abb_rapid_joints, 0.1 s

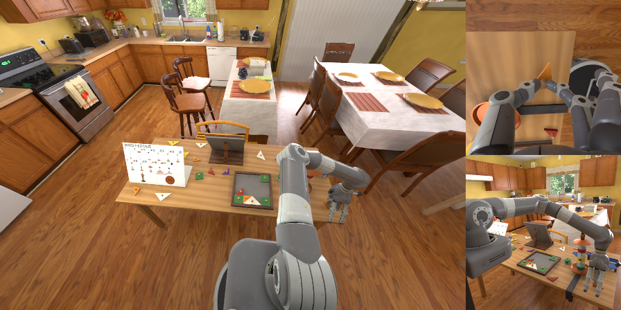R joints -1 88 -66 90 62 78 74, 486 -391 76, -5 0 -100, -100 5 5, 8, tips 0 -17 176, 30 103 172, 0 15 178, -30 106 171. Torso joints 866. Base. Camera 18 164 993, 66 7 -75, 11 -99 0
MoveAbsJ [-0.5,87.7,-65.9,89.5,62.0,78.1,74.2], vmax, fine, tool0;
g_MoveTo 8.3;
Set_thumb [0.0,-16.7,176.1];
Set_index [30.3,103.1,172.1];
Set_middle [0.0,14.9,178.5];
Set_ring [-30.3,106.0,171.0];
Set_torso [866.3];
Set_base [0.0,0.0,0.0];

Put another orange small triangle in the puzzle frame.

MoveAbsJ [-7.4,86.1,-65.3,100.4,65.1,76.7,72.2], vmax, fine, tool0;
g_MoveTo 0.0;
Set_thumb [0.0,-10.3,174.1];
Set_index [30.3,99.2,174.1];
Set_middle [0.0,3.9,174.0];
Set_ring [-30.3,102.5,172.9];
Set_torso [867.5];
